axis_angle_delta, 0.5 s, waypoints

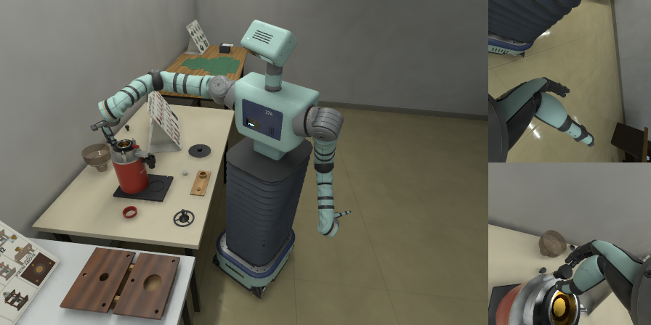R 460 -524 995, 0 0 -100, -20 -98 0, 37, tips 11 15 104, 18 64 105, 4 64 105. L -130 396 652, -89 45 7, 31 49 82, 81, tips 13 10 103, 18 -89 104, 3 -90 105. Base. Camera 894 466 1633, -65 -44 -62, -59 81 5

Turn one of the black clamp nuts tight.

right position: 0.0 0.0 0.0; rotation: 0.00 0.01 1.00 18.8; gripper: 3.7; thumb: 0.1 0.0 0.0; index: 0.0 0.0 0.0; middle: -0.1 0.0 0.0
left position: 0.0 0.0 0.0; rotation: -0.88 0.06 -0.47 0.4
base: 0.0 0.0 0.0
